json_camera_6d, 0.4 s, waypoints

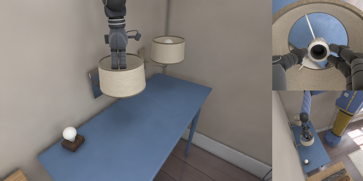R -61 -77 618, 4 85 53, 0 53 -85, 48, tips 0 -35 176, 15 36 178, -15 35 178. Base. Camera 1323, -3 -84 -54
{"arm": {"position": [-0.061, -0.077, 0.618], "rotation": [0.999, -0.033, -0.023, -0.002, 0.533, -0.846], "gripper": 0.048, "thumb": [0.000, -0.035, 0.176], "index": [0.015, 0.036, 0.178], "middle": [-0.015, 0.035, 0.178]}, "base": [0.000, 0.000, 0.000]}

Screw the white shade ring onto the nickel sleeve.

{"arm": {"position": [-0.058, -0.076, 0.620], "rotation": [0.693, 0.366, -0.621, -0.720, 0.397, -0.569], "gripper": 0.033, "thumb": [0.000, -0.023, 0.173], "index": [0.015, 0.025, 0.176], "middle": [-0.015, 0.025, 0.176]}, "base": [0.000, 0.000, 0.000]}
